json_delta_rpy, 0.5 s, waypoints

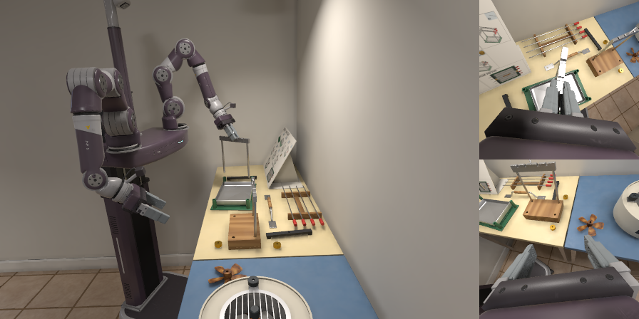R 331 -361 211, 58 49 -64, 64 -77 -1, 94. L 354 246 310, 59 -19 -79, -28 -96 1, 12. Base. Camera 866 -1042 631, -34 89 -30, 94 34 -5

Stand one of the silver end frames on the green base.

{"right": {"position": {"x": -0.2, "y": 0.0, "z": 0.1}}, "left": {"position": {"x": -33.4, "y": 95.7, "z": -7.6}, "rotation": {"roll": 0.5, "pitch": -0.1, "yaw": 24.6}, "grip": 0.00}}
